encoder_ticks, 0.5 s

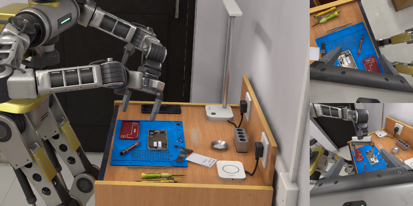R joints 56 74 -56 105 -38 66 -74, 400 -196 283, 0 91 -42, 100 0 0, 110. L joints 64 17 -74 92 -97 76 -42, 391 -66 126, -17 -44 -88, -93 36 0, 110. Torso joints 388. Base. Camera 797 -1607 825, -20 90 -38, 97 23 3
2682,2887,1414,3243,1620,2803,1205,110,2771,2238,1201,3099,945,2918,1573,110,388,0,0,2048

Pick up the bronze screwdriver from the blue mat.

2682,2887,1414,3244,1620,2803,1205,40,2731,2224,1173,3060,912,2875,1543,30,388,0,0,2048
